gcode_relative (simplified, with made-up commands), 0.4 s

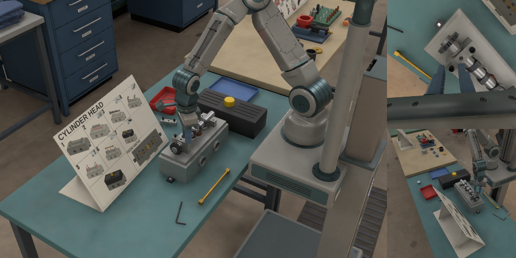R 386 285 161, 0 0 -100, 76 -65 0, 22. Camera -289 1296 1144, 43 -66 -61, -84 -54 0

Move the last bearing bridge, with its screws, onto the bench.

G91 G1 X0.2 Y0.0 Z12.0 A0.0 B-0.1 C-15.3 S22.1
